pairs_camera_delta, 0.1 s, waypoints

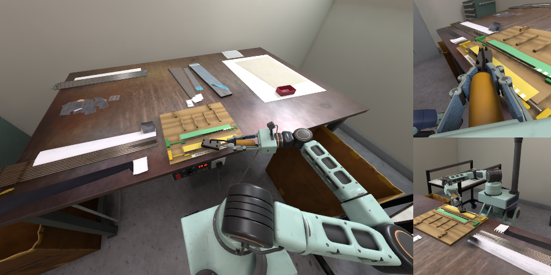R 114 28 635, -96 8 27, 9 -81 57, 30. Base. Head -18 50. Camera 1368, 0 -64 -77

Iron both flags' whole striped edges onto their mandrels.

position x=+31 y=-15 z=-2 rotation rx=-0.1 ry=-0.2 rz=+0.6 grip=-30 | base forward=+1 left=+0 turn_left=+0.0 | head pan=+0.5 tilt=+0.0
